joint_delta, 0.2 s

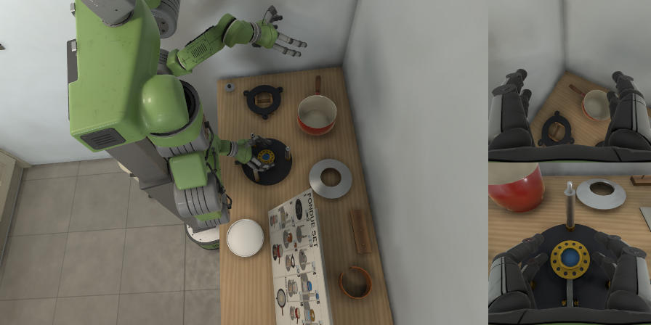R joints -85 -46 36 82 95 99 -14, 294 -64 829, 80 -12 -59, -15 -99 0, 78, tips 18 -47 146, 18 47 147, -18 46 147, -18 -46 147. L joints -16 -62 72 115 127 91 -91, 457 201 1161, 79 22 -57, 27 -96 0, 126, tips 18 74 147, 18 -74 147, -18 -74 147, -18 74 147. Torso joints 810. Base. Camera 207 -603 2040, -1 40 -91, 96 -24 -11

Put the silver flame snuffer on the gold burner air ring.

R529467528544498502453501t500500500i500500500m500501500r500499500 L494514452489462482570484t500488500i500512500m500512500r500488500 T498 B500500500
